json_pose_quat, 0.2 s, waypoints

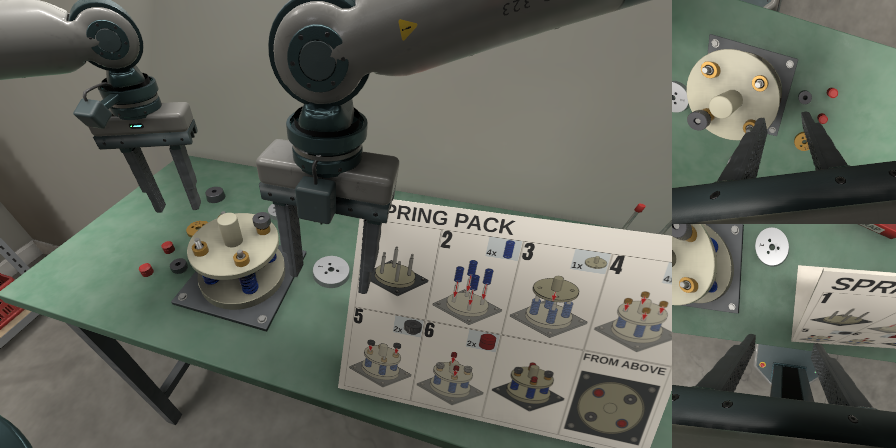R 386 113 207, 0 0 -100, 0 -100 0, 80. L 480 425 179, 0 0 -100, -40 92 0, 50. Base. Head 17 41. Camera 135 28 524, 72 22 -66, 29 -96 0
{"right": {"position": [0.386, 0.113, 0.207], "rotation": [0.000, -1.000, -0.002, -0.002], "gripper": 0.080}, "left": {"position": [0.480, 0.425, 0.179], "rotation": [0.002, -0.206, 0.979, -0.002], "gripper": 0.050}, "base": [0.000, 0.000, 0.000], "head": [0.298, 0.721]}

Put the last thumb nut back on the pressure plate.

{"left": {"position": [0.469, 0.456, 0.149], "rotation": [0.001, -0.282, 0.959, -0.002]}}
